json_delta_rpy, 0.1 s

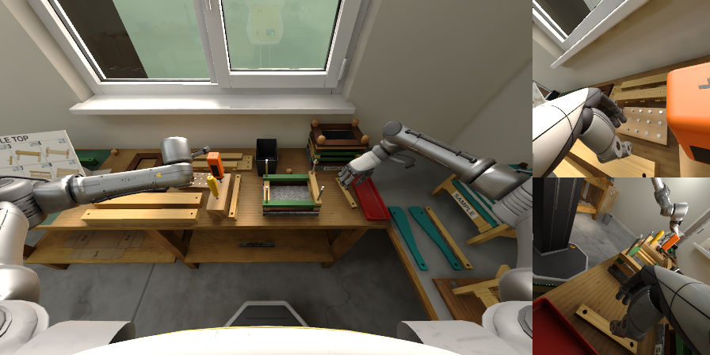R 597 -358 93, 0 1 -100, -22 97 1, 38, tips 14 23 134, 25 78 136, 7 77 135, -12 77 131. L 624 316 123, 0 0 -100, -77 -63 0, 35, tips 14 -25 134, 25 -76 135, 7 -76 135, -11 -77 132. Base. Head 0 49. Camera 134 -1 668, 66 0 -75, 0 -100 0

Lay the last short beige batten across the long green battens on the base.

{"right": {"position": {"x": 2.8, "y": -2.3, "z": -2.5}, "rotation": {"roll": 0.0, "pitch": 0.0, "yaw": 0.3}, "grip": 0.35}, "left": {"grip": 0.33}}
